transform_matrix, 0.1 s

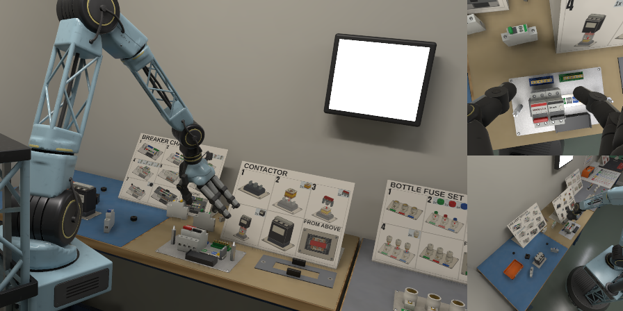R 635 49 152, 37 5 -93, 18 -98 2, 83, tips 0 -54 176, 30 122 160, 0 52 178, -30 124 157. Base. Camera -426 -976 680, 74 63 -23, 66 -74 11
matrix: 0.912 0.177 0.371 0.635 0.171 -0.984 0.047 0.049 0.374 0.021 -0.927 0.152; gripper: 0.083; thumb: 0.000 -0.054 0.176; index: 0.030 0.122 0.160; middle: 0.000 0.052 0.178; ring: -0.030 0.124 0.157
base: 0.000 0.000 0.000

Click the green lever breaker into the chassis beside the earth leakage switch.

matrix: 0.748 0.550 0.371 0.635 0.575 -0.817 0.052 0.050 0.331 0.175 -0.927 0.151; gripper: 0.084; thumb: 0.000 -0.055 0.176; index: 0.030 0.126 0.156; ring: -0.030 0.125 0.157
